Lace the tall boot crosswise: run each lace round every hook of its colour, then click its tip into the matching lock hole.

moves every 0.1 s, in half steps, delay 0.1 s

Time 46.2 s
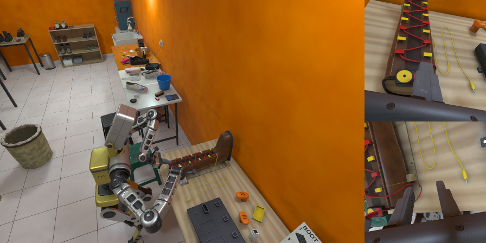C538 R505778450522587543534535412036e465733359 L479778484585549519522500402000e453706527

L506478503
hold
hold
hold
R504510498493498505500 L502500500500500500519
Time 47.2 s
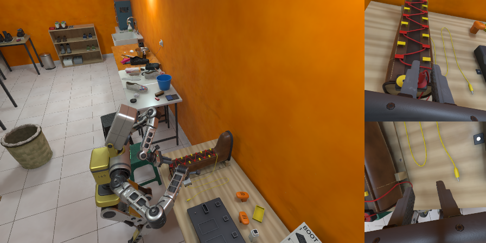C538 R509785448508595530534525410036e473732368 L480774484584550519522500402019e451704529

R517538487476490520500e532496549 L484458495e481472506
R517538487476492520500 L488444495e474466516
R519536488474492520500 L507442507500496504500e473472536
R519538488474490520500 L528450521497492508500e475482552
R519538490474490520500 L543470530495488514500e485498555
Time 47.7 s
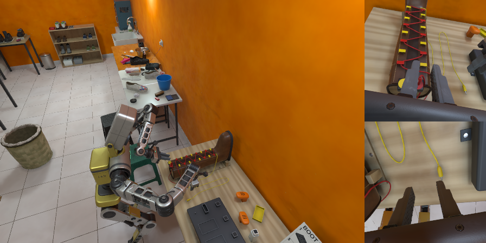C538 R514796444487599506539510408036e482733383 L480761484583552521524500403019e445697536

R517534487476492520500 L547490534494484520500e494510548
R515528489480494516500 L541502532494486518500e497512534
R511520493487496511500 L530502525495490514500
R504510498493498505500 L515500513
R502502498 L504500504500498502500
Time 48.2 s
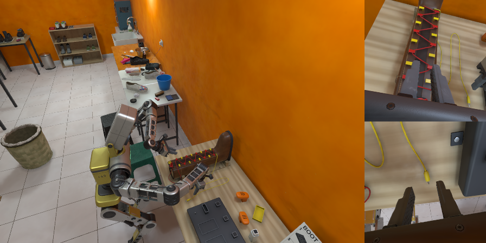C538 R518803442472595487544501410036e487737396 L490759492572564527535500406019e444699545

hold
hold
R494514499498500504500
R488532495493500511500
R483548490490502521500
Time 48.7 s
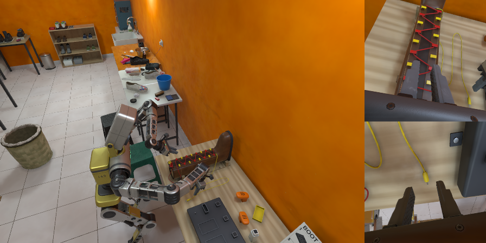C538 R517806441470594485544500410036e487739398 L490759492571565527535500406019e444699545

R479556488488502523500
R479554488490502517500
R481544490495500512500
R485534493
R488524495500500500500
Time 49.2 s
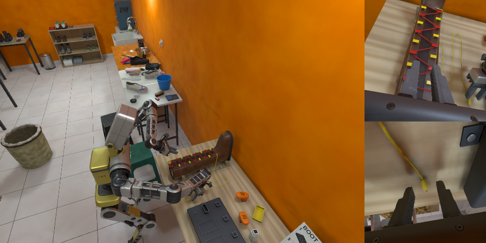C538 R512819438455586478543500410036e488748403 L490759492572564527535500406019e444699545

R494512495
hold
R500500500
hold
R500500500500500500464
hold
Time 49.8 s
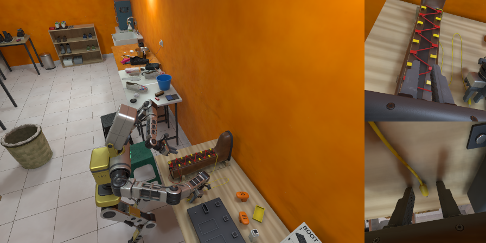C538 R510821438455587479543500410036e488748402 L490759492572564527535500406019e444699545

hold
hold
hold
hold
R506478503503500494500
R514454505507500487500
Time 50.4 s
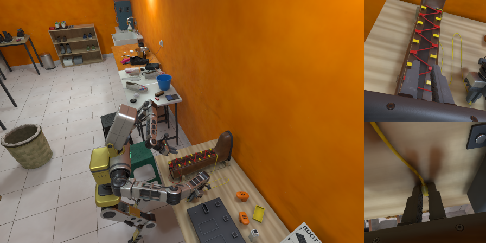C538 R511820438457588479543500410011e488747401 L490759492571565527535500406019e444699545

R517428508510500481500
R519412508510500477500
R517410510510502475500
R513418507512502475500
R511420507512502473500e480448460
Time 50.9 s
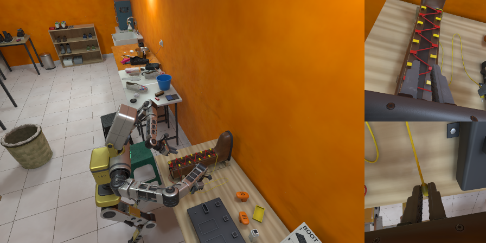C538 R516797440477597489542500409011e485734390 L490759492572565527535500406019e444699545

R509414507513502471500e476448460
R507406507513504471500 L500500500
R507400507513504471500
R509396507513502469500
R509396507513502471500
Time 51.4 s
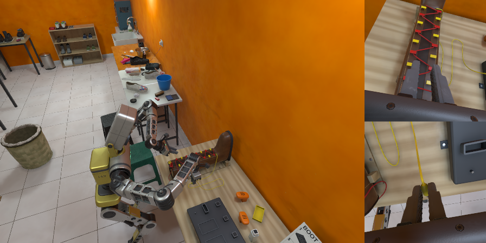C538 R518771442506600502539499408011e477721380 L490759492571565527535500406019e444700545

R510396505513504471500
R510396501513504471500
R508396499512502473500
R510396495512504473500e473468484
R513398491511504471500e471468483
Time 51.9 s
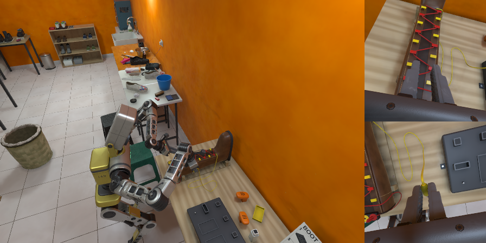C538 R521741442533593513536500407011e470712374 L490759492571565527535500406019e444700545

R513402487511504469500
R513406485511504467500
R514406481511504465500
R514406479509504463500
R514406477509504463500 L502500500500500500529
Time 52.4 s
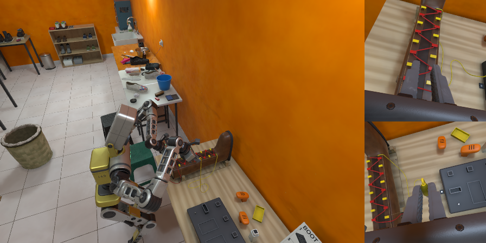C538 R524715437562576520532498405011e464708369 L490759492572564527535500406019e444700545

R516404475511504465500 L510502499504504500500
R517402469511506465500e477490484 L522506498506508501500
R515398469511506465500e477488486 L537510495508514501500
R513398469511504465500e481492488 L547510494510520501500
R513398467511504465500 L551512495512520501500
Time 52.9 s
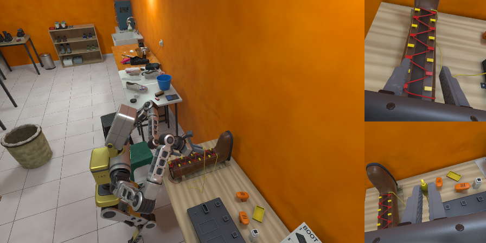C538 R528687430584549523528499404011e458705365 L498761491574563524525506403048e445701545

R513398465509506463500 L551512495512520501500
R509398465509506463500 L551512493512520501500
R505400464511504465500 L551512493512520501500
R504400460511504465500 L549512494512520503500
R502400458509506467500e486490497 L549512494512520503500
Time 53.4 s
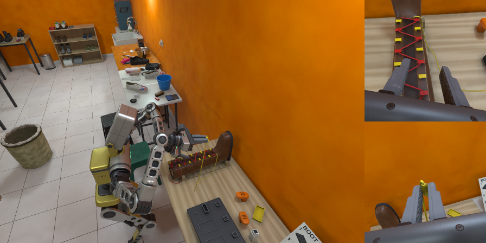C538 R530658419596515522523500403011e456704364 L512764489576562517507518402048e448706545

R498400456505506466500 L551512495512520501500
R494400453503508468500 L549512494512520501500
R493402449505508470500 L549512494512520501500e509510493
R489402449505508468500 L549512494512520501500e509510491
R487404447503508468500 L549510492512520501500e509512491
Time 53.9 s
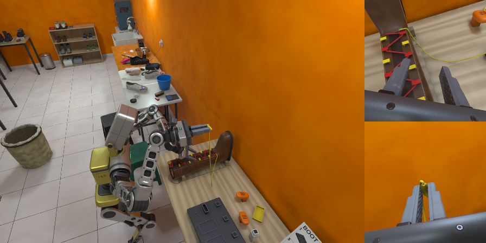C538 R529631406598485516516498401011e453700365 L526767488578562509488530405048e451709543

R487404445503508470500 L549512494512520501500
R487404445505508470500 L549512494510520501500
R485404446505506468500 L549512494510520501500
R483404444503508468500 L549512494512520503500
R483406444503508470500 L549512494512520501500
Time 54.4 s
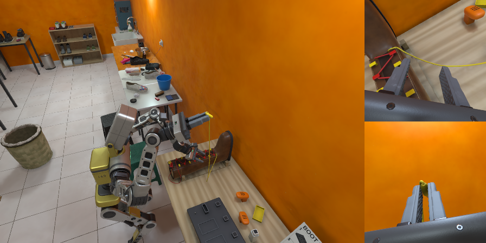C538 R525604390590457508508498400011e452694371 L540771486578563501469539413048e454715540

R483406444505508470500 L549512492512520501500
R485408446505508470500 L549512494512520501500
R486426459502506474500 L539510495510516501500
R489450471502504482500 L526506498506512501500
R493474483503502490500 L512502497
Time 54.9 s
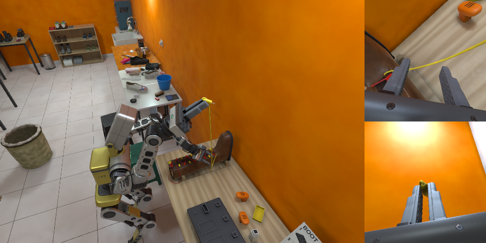C538 R521583377578437502502499400011e451684385 L551774485576564495455547424048e458721535

hold
hold
L500500500
hold
L502502500502500500500
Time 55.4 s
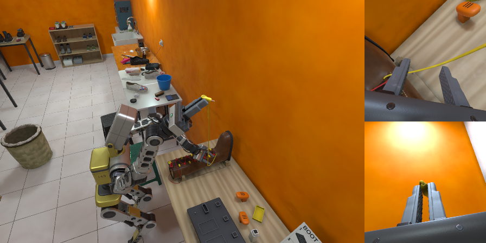C538 R520582377577436501502500400011e450683386 L552774485577564494455547424048e458721535

L512512499
L526524496
L541538494
L549546492
L545542492
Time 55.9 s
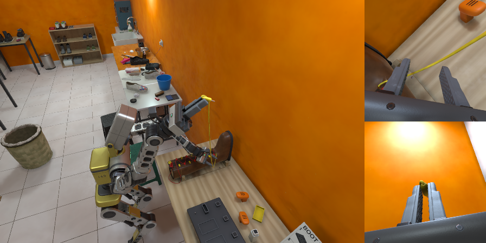C538 R520582377577436501502500400011e450683386 L560782484576564495455547424048e461730528

L533528495
L516514497
hold
hold
L500500500500500500462
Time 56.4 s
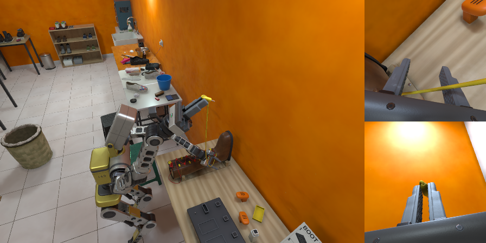C538 R520582377577436501502500400011e450683386 L564786483576564495455547424048e462736522

hold
L500500500
L500500500500500500497
hold
L500500500500500500505
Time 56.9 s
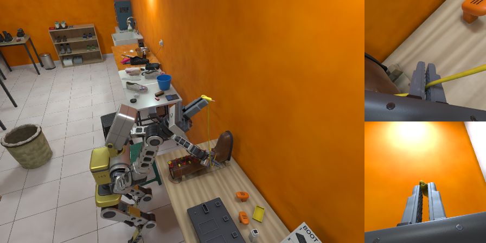C538 R520582377577436501502500400011e450683386 L564786483576564495455547424004e462736522

hold
hold
hold
hold
L500500500500500500497
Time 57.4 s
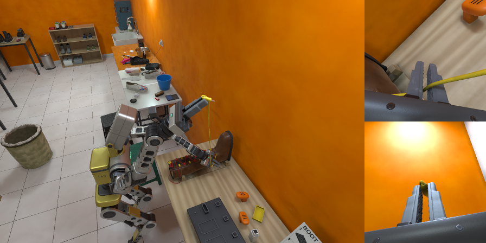C538 R520582377577436501502500400011e450683386 L564786483576564495455547424008e462736522

hold
hold
hold
hold
L500500500500500500496
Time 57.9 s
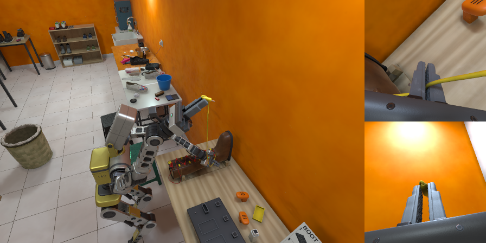C538 R520582377577436501502500400011e450683386 L564786483576564495455547424003e462736522

hold
hold
R502508502 L503484510488490499509
R505514507500500502500 L506466525478478500500
R507512515500498504500 L509450539476474500509
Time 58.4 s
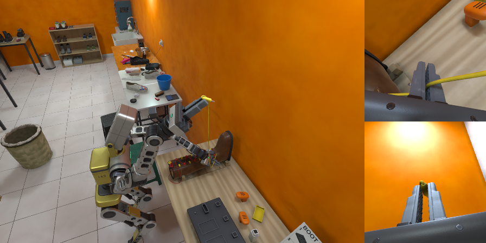C538 R521583377577436501502500400011e451685383 L565782485577564496461541417003e462734524

R501502528500496504500 L509440551476474500500
R501498538499498506500 L509438561474474500509
R502498544499498508500 L504446567474474500500e490470539
R506502547499496508500 L497456574476474500500e486468547
R506502545499496508500 L493466580476474500500
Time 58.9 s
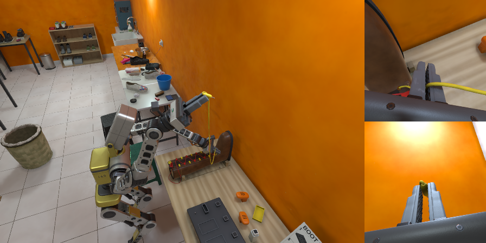C538 R522584388581441504505500400011e451683386 L566767502578563500484519403003e459726535

R508504549499496508500 L488480583476474500500
R509506553499496508500 L484492585476474500500
R511512555499496508500 L482504585476474500500
R511518555499496508500 L481516583476474500500
R505536559499496506500e506514472 L481526579476474500500
